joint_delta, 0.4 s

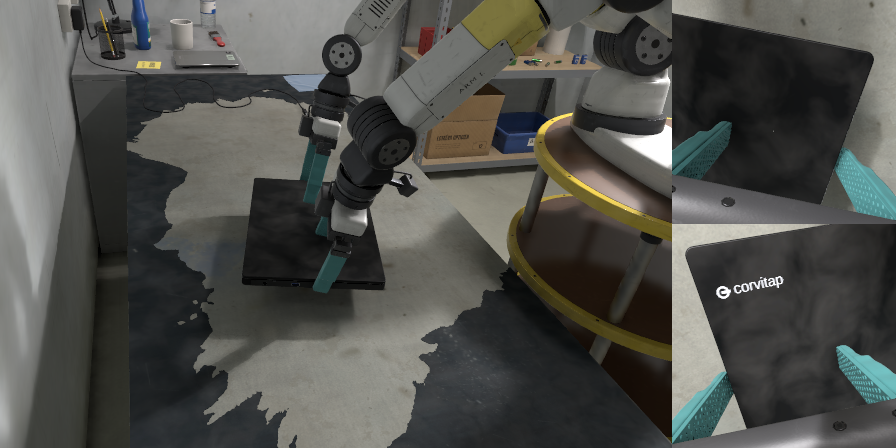R joints 13 51 2 92 9 24 -10, 704 -221 784, 24 19 -95, 18 95 23, 110. L joints -10 60 -6 79 20 33 -25, 739 5 785, 15 -28 -95, 28 93 -23, 110. Camera 989 710 1323, -30 -79 -54, -95 30 9

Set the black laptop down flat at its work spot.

R529601567345467594396500 L497516510537555424563500
